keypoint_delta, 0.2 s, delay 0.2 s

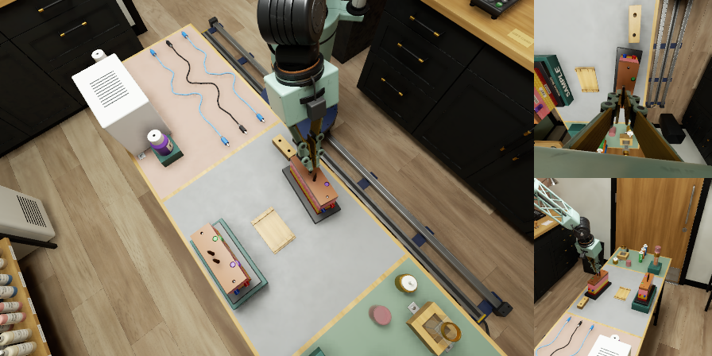R 74 623 300, 15 95 -29, 88 0 47, 6. Base. Camera 815, -5 93 38, 100 6 0

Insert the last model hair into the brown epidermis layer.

R500528500506499503495499497 B500500500
